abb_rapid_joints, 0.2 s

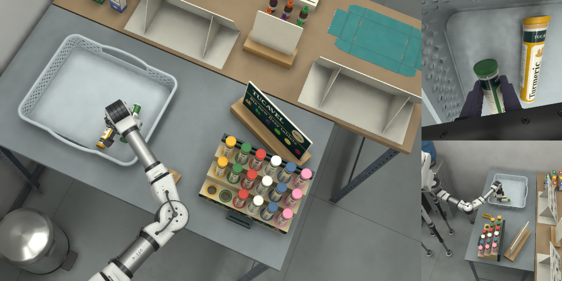R joints 37 82 -81 84 -105 92 -130, 853 42 904, 14 -1 -99, 8 100 0, 28. Torso joints 646. Base. Camera 244 -262 2494, 37 1 -93, 19 -98 7
MoveAbsJ [37.0,82.3,-81.4,83.8,-104.8,92.3,-130.3], vmax, fine, tool0;
g_MoveTo 28.0;
Set_torso [645.5];
Set_base [0.0,0.0,0.0];

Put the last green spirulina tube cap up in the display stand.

MoveAbsJ [39.2,84.5,-77.8,85.0,-100.9,94.8,-127.3], vmax, fine, tool0;
g_MoveTo 0.0;
Set_base [0.1,0.0,0.0];
